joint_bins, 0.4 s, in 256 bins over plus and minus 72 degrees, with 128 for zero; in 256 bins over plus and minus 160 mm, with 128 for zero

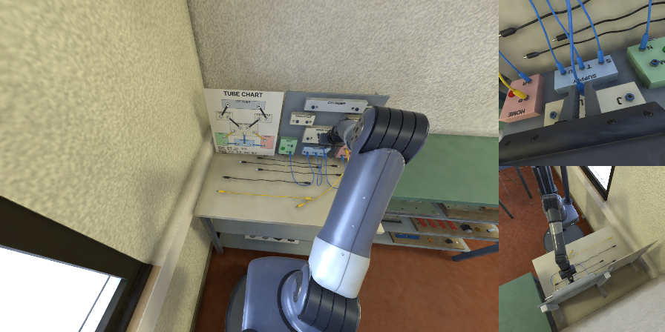R joints 16 47 69 15 35 -27, 690 -145 917, 51 0 -86, -2 100 0, 11. Torso joints 463. Camera 19 162 1486, 66 7 -75, 11 -99 0

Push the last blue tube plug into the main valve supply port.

127 132 121 126 131 131 0 128
